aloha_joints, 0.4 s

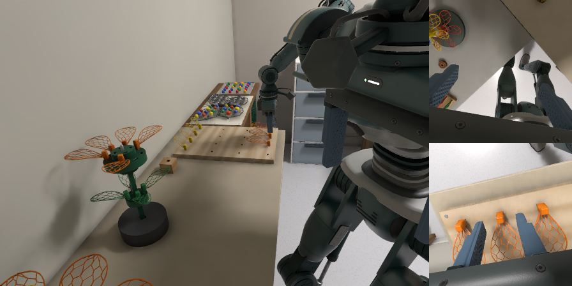R joints 71 141 -118 129 76 -53 21, 38 -492 52, -5 2 -100, 53 85 -1, 42. L joints -10 133 32 127 134 -77 48, 311 237 344, 0 0 -100, -1 -100 0, 110. Torso joints 435. Base. Camera 512 404 518, -23 -86 -46, -95 30 -9
[-0.172, 2.320, 0.560, 2.219, 2.340, -1.350, 0.838, 1.00, 1.246, 2.464, -2.058, 2.253, 1.326, -0.933, 0.364, 0.38, 0.435, 0.000, 0.000, 0.000]

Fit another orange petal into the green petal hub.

[-0.172, 2.321, 0.561, 2.217, 2.341, -1.351, 0.837, 1.00, 1.196, 2.377, -2.116, 2.205, 1.317, -0.822, 0.405, 0.17, 0.434, 0.000, 0.000, 0.000]
